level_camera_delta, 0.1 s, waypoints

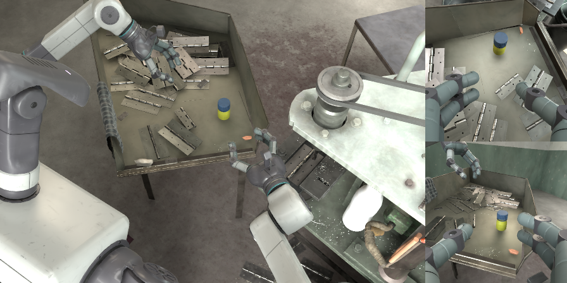R 71 912 604, -37 17 91, 91 -10 39, 54, tips 0 -38 145, 12 34 146, -12 34 146. L -130 899 839, 61 78 -13, -17 -3 -99, 44, tips 0 33 145, 12 -28 146, -12 -28 146. Camera 1066, -1 83 55, 100 2 0

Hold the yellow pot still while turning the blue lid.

R480532549500500500502t500501500i500502500m500502500 L552526498501503519509t500503501i500494501m500494501
